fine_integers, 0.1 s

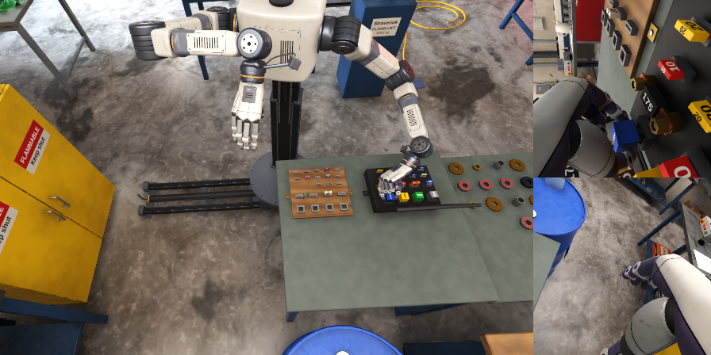R 520 18 1381, 0 0 -100, 100 0 0, 96, tips 15 -12 123, 21 106 124, 4 106 125, -13 107 122, -28 104 102. L 420 512 958, 66 18 -73, -26 97 0, 17, tips 10 -26 124, 16 -70 126, 6 -45 63, -10 -43 56, -22 -42 51. Base. Camera 1023 181 2019, -48 -14 -86, -21 98 -4
52040,1830,138115,-22224,-22201,-12,9600,1496,-1203,12307,2111,10564,12424,396,10632,12533,-1254,10667,12163,-2812,10436,10223,41993,51164,95760,-3150,23702,1283,1688,1004,-2562,12351,1585,-6953,12556,626,-4547,6313,-1025,-4299,5576,-2217,-4213,5072,0,0,0

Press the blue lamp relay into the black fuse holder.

52091,1861,138061,-22221,-22202,-4,9600,1492,-1200,12307,2112,10562,12425,393,10631,12533,-1256,10666,12164,-2813,10435,10224,42046,51175,95742,-3136,23707,1286,1851,1096,-2402,12345,1488,-6963,12559,626,-4501,6564,-1029,-4204,5757,-2149,-4114,5227,4,-20,1
